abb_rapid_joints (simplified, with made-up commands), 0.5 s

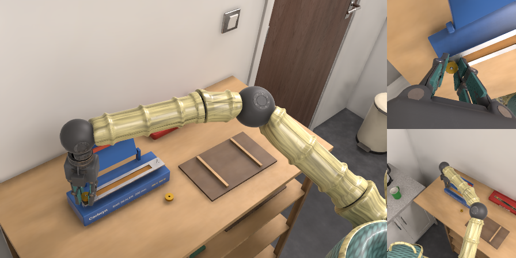R joints 117 1 71 63 -58 -87 -65, 831 185 102, 1 0 -100, -85 -53 -1, 23. Torso joints 462. Base. Camera 249 664 1054, 35 -64 -68, -83 -55 9
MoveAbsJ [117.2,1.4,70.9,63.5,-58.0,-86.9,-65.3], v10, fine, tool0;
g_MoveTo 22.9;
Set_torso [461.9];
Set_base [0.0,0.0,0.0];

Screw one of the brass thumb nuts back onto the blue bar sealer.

MoveAbsJ [121.9,-0.7,62.2,63.7,-49.4,-82.2,-6.2], v80, fine, tool0;
g_MoveTo 17.1;
Set_base [0.1,0.0,0.0];
